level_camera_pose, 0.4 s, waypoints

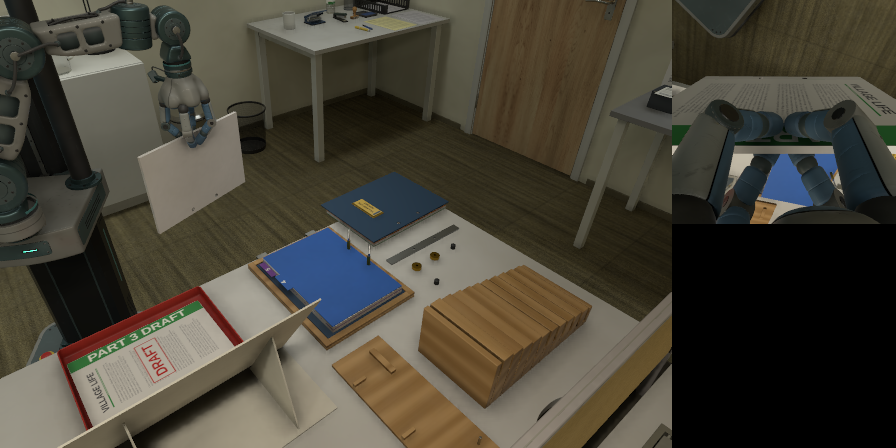R -349 527 1066, 0 100 0, 98 0 17, 9, tips 0 -14 155, 14 0 155, 0 14 155, -14 0 155. Base. Camera 1597, 0 59 81, 100 1 0
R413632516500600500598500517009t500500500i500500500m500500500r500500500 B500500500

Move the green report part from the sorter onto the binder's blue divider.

R411630509500600501596500473000t500528480i458495461m501462468r541495463
